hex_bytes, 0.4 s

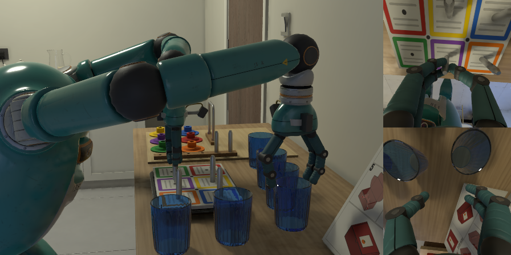R 187 297 851, -1 100 3, 93 0 37, 70, tips 0 -44 145, 12 43 146, -12 43 146. L -46 338 1121, 0 100 4, 13 4 -99, 2, tips 0 10 145, 12 -8 146, -12 -8 146. Base. Camera 436, 0 22 97, 100 1 0

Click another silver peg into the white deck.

8008008008008008007228008008008008008008008008007F97FF8277EA7EE801FFF800800800800800800800800800800800800
